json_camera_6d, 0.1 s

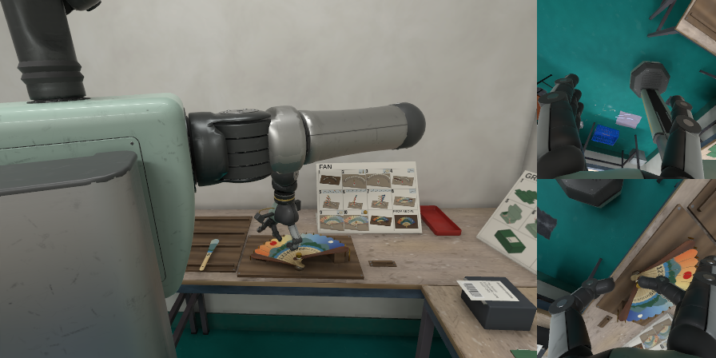R 48 197 894, 2 93 37, -58 -29 76, 30, tips 0 -25 129, 23 101 131, 0 23 131, -23 101 131. L -704 21 694, 6 94 32, 96 -14 24, 126, tips 0 76 145, 23 -74 147, 0 -74 147, -23 -74 147. Base. Camera 632, -5 -94 -33
{"right": {"position": [0.048, 0.197, 0.894], "rotation": [-0.814, 0.230, -0.534, -0.581, -0.294, 0.759], "gripper": 0.030, "thumb": [0.000, -0.025, 0.129], "index": [0.023, 0.101, 0.131], "middle": [0.000, 0.023, 0.131], "ring": [-0.023, 0.101, 0.131]}, "left": {"position": [-0.704, 0.021, 0.694], "rotation": [-0.269, -0.298, 0.916, 0.962, -0.138, 0.237], "gripper": 0.126, "thumb": [0.000, 0.076, 0.145], "index": [0.023, -0.074, 0.147], "middle": [0.000, -0.074, 0.147], "ring": [-0.023, -0.074, 0.147]}, "base": [0.000, 0.000, 0.000]}

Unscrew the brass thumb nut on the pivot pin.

{"right": {"position": [0.049, 0.197, 0.892], "rotation": [-0.814, 0.230, -0.534, -0.581, -0.294, 0.759], "gripper": 0.030, "thumb": [0.000, -0.024, 0.129], "index": [0.023, 0.104, 0.128], "middle": [0.000, 0.023, 0.131], "ring": [-0.023, 0.104, 0.128]}, "left": {"position": [-0.703, 0.021, 0.692], "rotation": [-0.269, -0.298, 0.916, 0.962, -0.139, 0.237], "gripper": 0.126, "thumb": [0.000, 0.076, 0.145], "index": [0.023, -0.074, 0.147], "middle": [0.000, -0.074, 0.147], "ring": [-0.023, -0.074, 0.147]}, "base": [0.010, 0.003, -0.017]}
